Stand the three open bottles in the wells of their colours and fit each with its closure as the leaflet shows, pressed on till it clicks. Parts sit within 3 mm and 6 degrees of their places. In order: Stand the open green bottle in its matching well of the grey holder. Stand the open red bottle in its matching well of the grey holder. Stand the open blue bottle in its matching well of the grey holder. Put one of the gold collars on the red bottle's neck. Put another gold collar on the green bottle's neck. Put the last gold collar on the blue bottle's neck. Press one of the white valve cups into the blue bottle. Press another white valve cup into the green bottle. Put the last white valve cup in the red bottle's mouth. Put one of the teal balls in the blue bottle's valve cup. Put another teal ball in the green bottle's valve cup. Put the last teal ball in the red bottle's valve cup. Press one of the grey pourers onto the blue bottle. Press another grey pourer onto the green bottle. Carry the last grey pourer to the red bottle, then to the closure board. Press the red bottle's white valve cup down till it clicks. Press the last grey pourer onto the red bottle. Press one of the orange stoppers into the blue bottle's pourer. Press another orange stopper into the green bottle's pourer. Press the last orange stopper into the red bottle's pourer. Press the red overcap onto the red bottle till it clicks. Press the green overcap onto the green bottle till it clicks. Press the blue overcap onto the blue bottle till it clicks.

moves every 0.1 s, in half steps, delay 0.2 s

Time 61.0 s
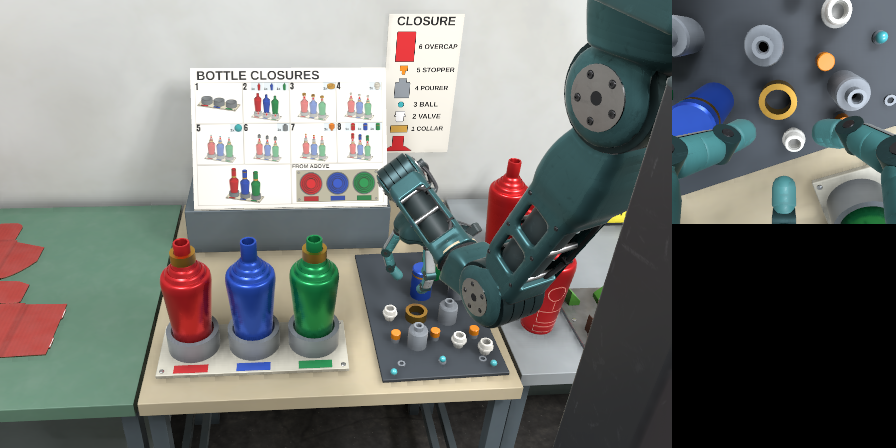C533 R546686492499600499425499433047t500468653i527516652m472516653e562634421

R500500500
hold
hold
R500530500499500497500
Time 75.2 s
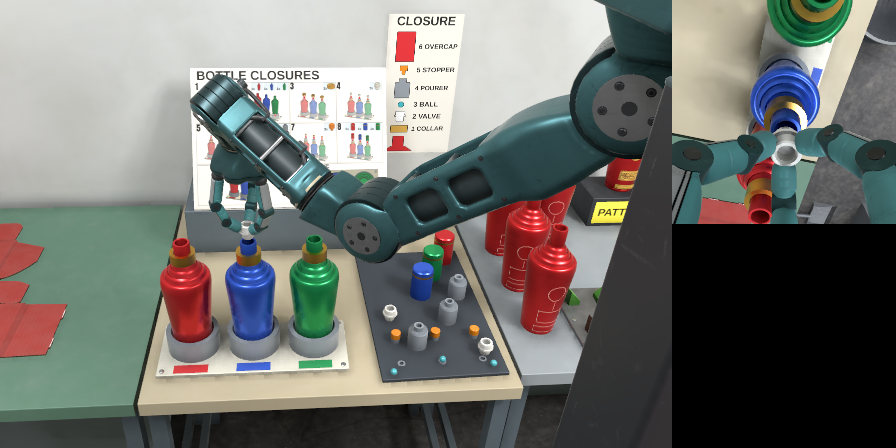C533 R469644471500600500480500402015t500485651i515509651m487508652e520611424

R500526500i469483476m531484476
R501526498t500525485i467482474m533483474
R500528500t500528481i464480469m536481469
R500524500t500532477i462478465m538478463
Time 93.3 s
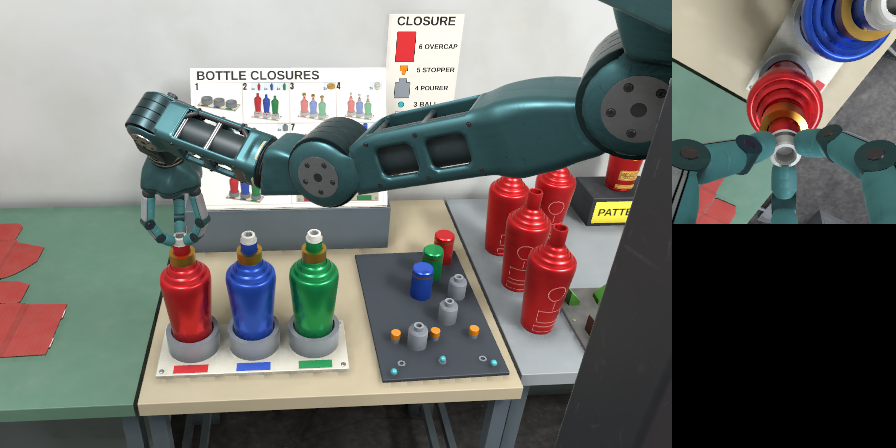C533 R442648469499600500512500401015t500485651i515508651m487508651e504590425

R499518502
R500510500
R500502500
R502496501
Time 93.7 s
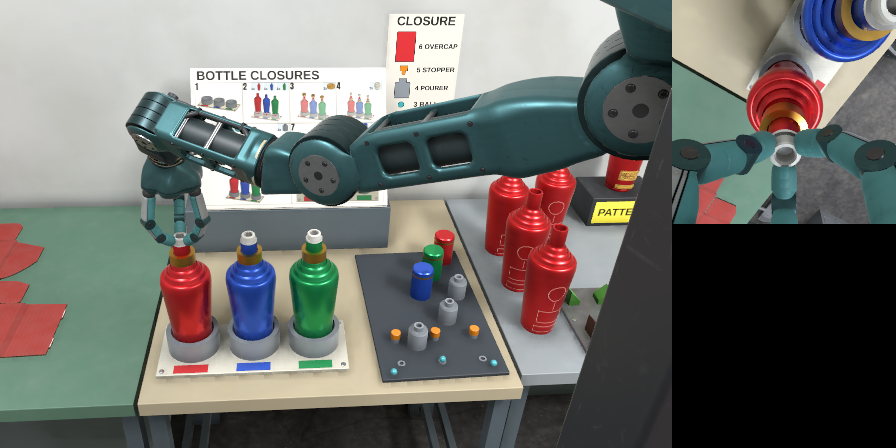C533 R442648469500600500512500401015t500485651i515508651m487508651e504590425

R502496501
hold
R500496500
hold
Rt500525484i467481474m533481473
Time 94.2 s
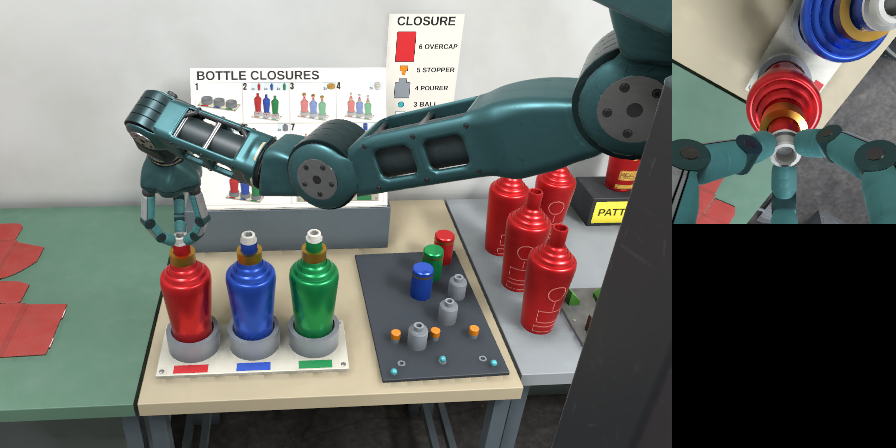C533 R442648469500600500512500401015t500485651i515508651m487508651e505591425

R500504500t500509495i487493493m513493493
R500508500t500499500i500500501m500500501
Rt500499500i501501500m499501500
R502504501t500499500i501501500m498501500
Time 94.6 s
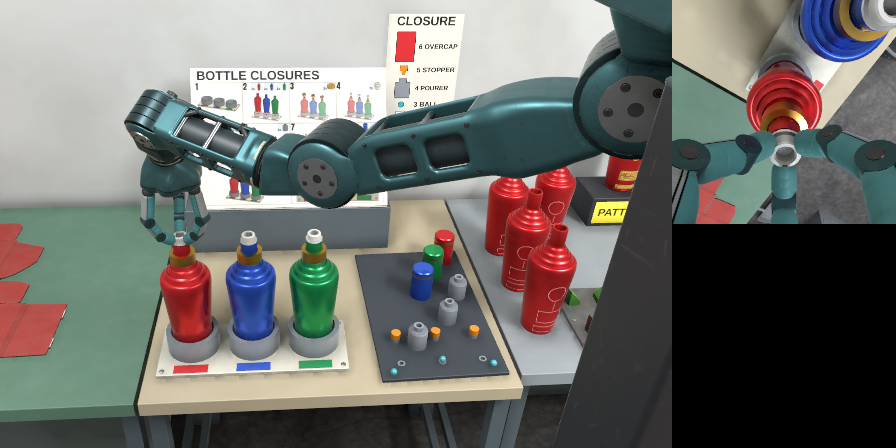C533 R442648469500600500512500401017t500483651i515509652m486508652e504590425

R502502501t500499499i501501499m498501499
R500496500t500495500i504502500m494503500
R500480500t500493500i505503500m493504500
R503464499t500499502i500500501m499500501
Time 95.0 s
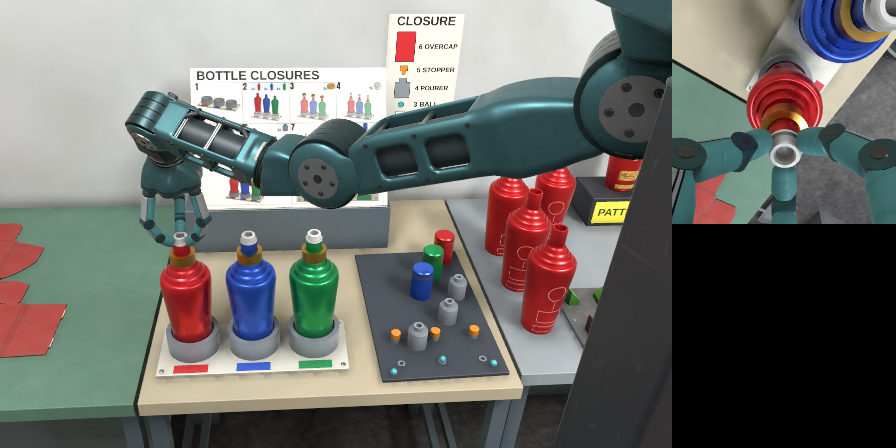C533 R442648469500600500512500401023t500480651i518510651m483510652e505591425

R517466493501502498500t500505499i493496497m508496497
R537476485501504498500t500519492i476486487m525486486
R562490475500506500500t500501501i499499501m501499501
R583500468498510499500t500505499i494496498m506497498
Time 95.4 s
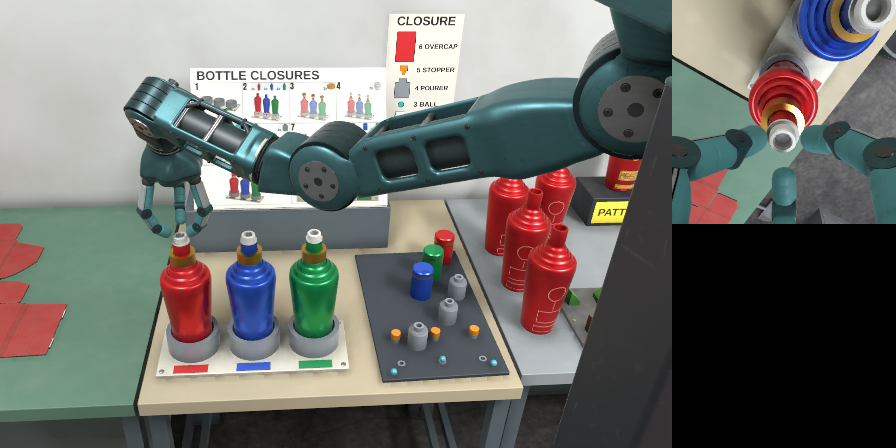C533 R444642468500600500511500401020t500481651i516509651m484509651e507596424

R597508464498510499500t500492505i510506506m490506506
R601510465499510497500
R602516468499510497500
R599520471499510497500
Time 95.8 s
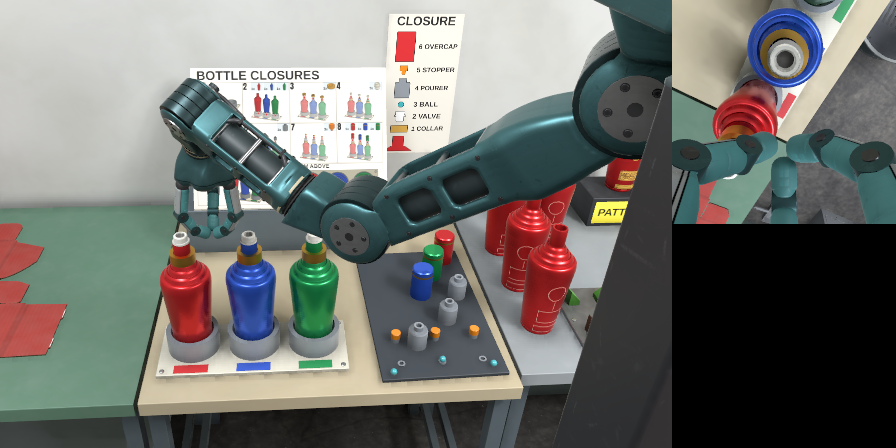C533 R465642460499600500504500400016t500483652i514508651m487508651e520614418

R600526475499512497500
R600532480499512497500
R600536486499510497500
R598540492501510498500
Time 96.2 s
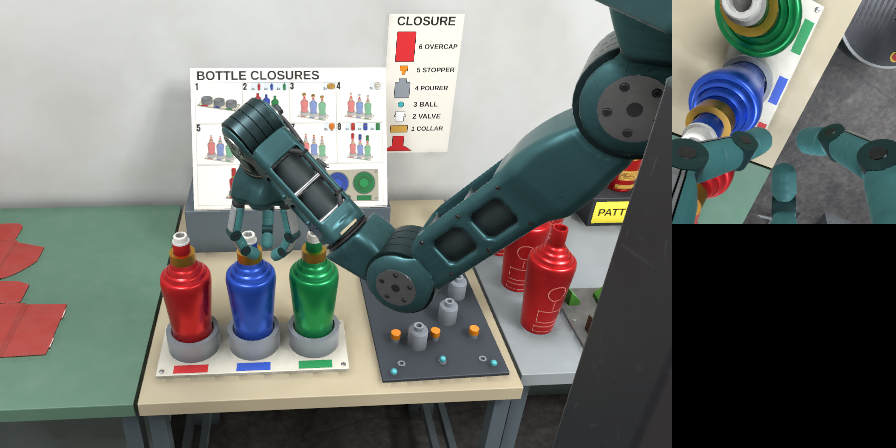C533 R487647455500600500495500400022t500481653i517510652m484509652e535627413

R597544496501510498500
R595548501499510497500
R591550506498508499500
R590552508500508500500
